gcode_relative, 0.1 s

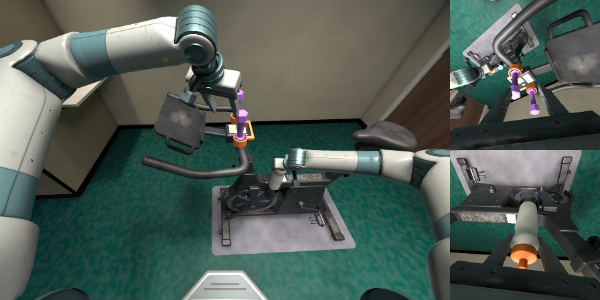R 654 -295 792, 46 -5 -89, 9 100 -1, 63. L 595 -2 1202, 44 -19 -88, 39 92 -1, 69. Base. Head 0 47. Camera 137 -2 1506, 68 0 -73, 0 -100 0

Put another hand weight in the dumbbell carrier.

T1 G91 G1 X-0.3 Y-0.3 Z-6.1 A0.0 B0.0 C0.0 S52.8
T2 G91 G1 X-8.3 Y19.8 Z5.5 A0.1 B0.2 C1.9 S68.6
